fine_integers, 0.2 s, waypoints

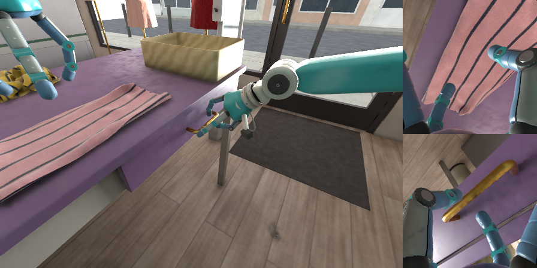R 573 -174 740, 51 49 -71, 52 48 71, 27, tips 0 -21 123, 95 0 109, 0 20 122, -94 0 110. L 460 142 933, 1 1 -100, -50 86 0, 58, tips 0 36 123, 96 0 108, 0 -36 123, -96 0 109. Base. Head -15 38. Camera 161 -23 1025, 76 -20 -62, -26 -97 0
57314,-17357,74005,10571,24388,10201,2734,0,-2075,12253,9546,0,10883,0,1999,12225,-9445,0,11014,46047,14245,93255,-8184,30217,48,5830,0,3582,12308,9646,0,10837,0,-3588,12317,-9589,0,10871,0,0,0,-2624,6619

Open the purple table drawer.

58249,-16475,72920,10571,24376,10193,3045,0,-2224,12341,9618,0,10879,0,2202,12324,-9631,0,10746,46047,14254,93249,-8184,30220,46,5861,0,3618,12317,9600,0,10844,0,-3653,12328,-9513,0,10892,-12,-3,7,-2624,6615
